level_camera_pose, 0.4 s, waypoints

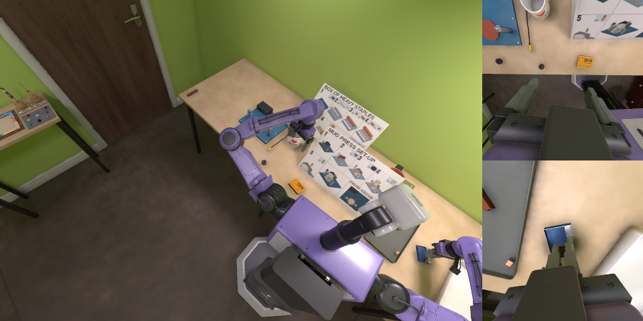R 953 1100 149, 0 100 0, 97 0 -26, 12. L 299 835 601, 0 100 0, 55 0 -84, 94. Base. Camera 1145, 4 86 50, 100 -5 0
R738775287500600500597500474012 L575709400500600500555500416094 B500500500

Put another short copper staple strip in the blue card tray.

R738778286500600500596500473010 L575709400500600500554500416094 B500500501
